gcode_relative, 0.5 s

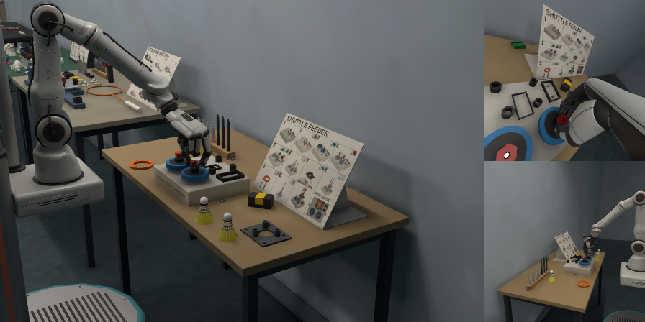R 496 -171 130, 0 1 -100, 59 -81 -1, 21, tips 22 45 176, 33 87 177, 9 88 177, -14 57 89, -30 56 80. Base. Camera -409 -1990 875, 49 80 -35, 86 -52 0

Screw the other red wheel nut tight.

G91 G1 X0.0 Y-0.4 Z-0.3 A-0.2 B0.0 C-20.8 S6.4
M100 (thumb) 0.0 -3.2 1.0
M100 (index) 1.0 2.0 0.6
M100 (ring) -0.8 1.3 -6.2
M100 (little) -1.0 1.6 -4.6
